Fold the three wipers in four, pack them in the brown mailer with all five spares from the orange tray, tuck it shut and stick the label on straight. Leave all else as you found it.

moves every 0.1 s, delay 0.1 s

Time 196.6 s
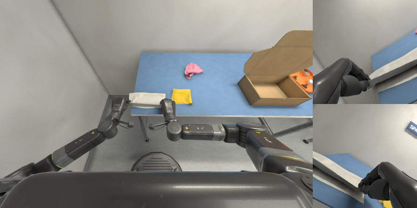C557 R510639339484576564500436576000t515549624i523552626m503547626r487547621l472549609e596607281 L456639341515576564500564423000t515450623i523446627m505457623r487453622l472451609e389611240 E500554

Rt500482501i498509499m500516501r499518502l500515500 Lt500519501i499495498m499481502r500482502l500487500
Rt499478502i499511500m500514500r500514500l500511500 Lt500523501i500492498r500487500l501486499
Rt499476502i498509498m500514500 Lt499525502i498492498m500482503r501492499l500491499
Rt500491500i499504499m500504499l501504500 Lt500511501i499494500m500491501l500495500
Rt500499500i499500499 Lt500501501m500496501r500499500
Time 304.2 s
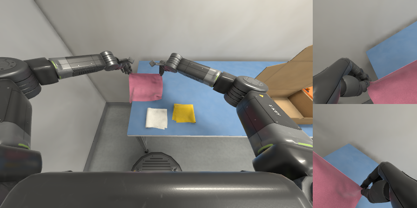C557 R508622390484598513490485598000t510543624i517550625m506545563r490543556l478542551e579574308 L455620391515598514500514401000t517449622i523443627m505459622r487453622l472451610e400552301 E500554

hold
hold
R501496495502500500500 L501496494503500501500
R500492490505500500500 L501493488505500501500
R500490486506500501500 L500491483506500500500
R500489484507500501500 L500490482507500500500
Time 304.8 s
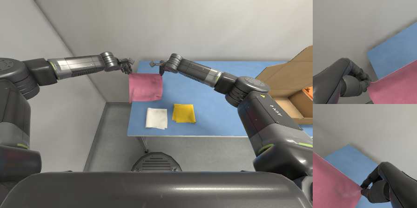C557 R508622389484598515490484598000t510543624i517550625m506545563r490543556l478542551e581574308 L455620390515598516500517401000t517449622i523443627m505459622r487453622l472451610e399553299 E500554

R501491482507499501500 L500492480507500500500
R501494481508500500500 L501495479508500500500e485505488
R501498480508500500500 L501497477508500500500
R500501479508500501500 L501500476509500500500
R501503478508500501500 L500503475509500500500
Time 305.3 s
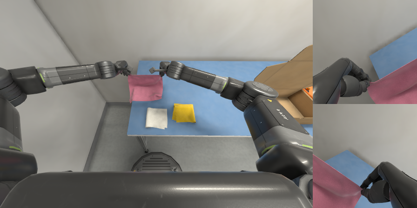C557 R508617381483594528490470595000t510543624i517549625m506545563r490543556l478542551e588577304 L455616380514594530500530405000t517449622i523443627m505459622r487453622l472451610e391555293 E500554

R500506477509500501500e511513489 L500508474509500500500
R501509476509500501500 L500510473509500500500
R501511477509500501500 L501512473509500499500
R501511478509500501500i508463474 L500513475509500500500
R502512479509500501500t510522486i502489492 L499514477509500500500e494517488
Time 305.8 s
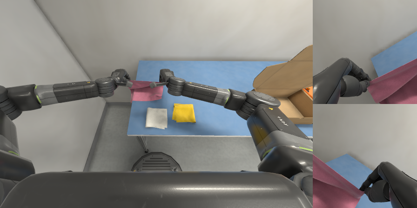C557 R507621371481589542490456589000t509558617i521527613m506546562r490543556l478542551e593585299 L455619369515589544500544410000t517449622i523443627m505459622r487453622l472451610e384564285 E500554

R500515480509500501500t509519488i501496497 L501516478509500500500
R500517481509500501500i501492494 L501517479509500500500
R500517483508500501500t505496504i497513508 L501518480508500500500
R501516483507500501500t506508497i499502502m501497502r500499502l501499501 L501518482508500500500
R501516485506500501500t504491505i496518510m501497503r500499503l501499502e501512488 L501517483506500500500
